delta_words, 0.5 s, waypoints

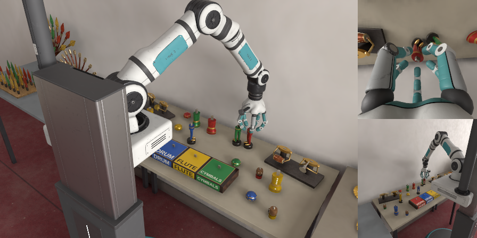R 323 792 1189, 0 100 0, 13 0 99, 45, tips 0 -30 147, 29 -9 147, 18 25 146, -18 25 146, -30 -10 146. Base. Camera 905, 0 53 85, 100 0 0

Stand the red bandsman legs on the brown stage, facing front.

R down 21 tipaway 1 close 17t500510500i491504500m495493500r505493500l508502500 B501500500
